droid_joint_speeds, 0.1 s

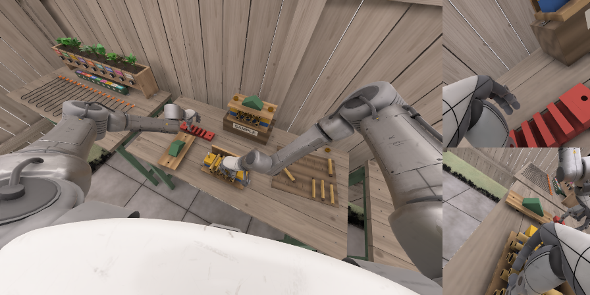R joints 80 27 -132 105 -18 -25 113, 428 40 75, -4 1 -100, 36 93 -1, 0, tips 18 39 122, 20 62 124, 7 49 68, -11 46 60. L joints 53 51 -92 75 29 -19 67, 727 308 60, 4 -1 -100, -96 28 -4, 68, tips 12 -9 134, 25 -94 135, 7 -93 135, -11 -43 72. Torso joints 904. Base. Camera 127 15 770, 54 11 -83, 19 -98 0

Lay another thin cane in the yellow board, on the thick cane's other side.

[0.00, 0.00, 0.00, 0.00, 0.00, 0.00, 0.00, 1.00, 0.000, 0.000, 0.000, 0.000, 0.000, 0.000, 0.000, 0.000, 0.000, 0.000, 0.000, 0.000, 0.00, 0.00, 0.00, 0.00, 0.00, 0.00, 0.00, 0.34, 0.000, 0.000, 0.000, 0.000, 0.000, 0.000, 0.000, 0.000, 0.000, 0.000, 0.000, 0.000, 0.000, 0.000, 0.000, 0.00]
